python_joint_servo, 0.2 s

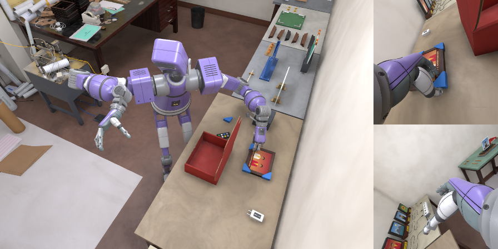R joints 43 111 13 138 -123 78 -19, 464 -345 454, 91 20 -35, 19 -98 -6, 96, tips 15 -12 123, 21 106 124, 4 106 125, -13 107 122. L joints -2 51 32 115 70 -68 -16, 380 409 32, -1 -2 -100, -95 31 0, 39, tips 15 -20 124, 24 -74 125, 6 -73 125, -10 -40 63. Torso joints 438. Base. Camera 1100 -219 1269, -61 17 -77, 26 97 1
right.servo_j([0.752, 1.937, 0.229, 2.405, -2.143, 1.354, -0.335])
right.gripper.move(0.096)
right.move_thumb(0.015, -0.012, 0.123)
right.move_index(0.021, 0.106, 0.124)
right.move_middle(0.004, 0.106, 0.125)
right.move_ring(-0.013, 0.107, 0.122)
left.servo_j([-0.029, 0.894, 0.555, 2.013, 1.217, -1.181, -0.283])
left.gripper.move(0.039)
left.move_thumb(0.015, -0.020, 0.124)
left.move_index(0.024, -0.074, 0.125)
left.move_middle(0.006, -0.073, 0.125)
left.move_ring(-0.010, -0.040, 0.063)
torso.move(0.438)
base.move(0.000, 0.000, 0.000)

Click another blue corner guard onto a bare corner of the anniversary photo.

right.servo_j([0.756, 1.935, 0.228, 2.406, -2.143, 1.356, -0.336])
left.servo_j([-0.071, 0.880, 0.617, 2.053, 1.228, -1.207, -0.283])
left.gripper.move(0.038)
left.move_index(0.024, -0.075, 0.125)
left.move_ring(-0.010, -0.040, 0.065)
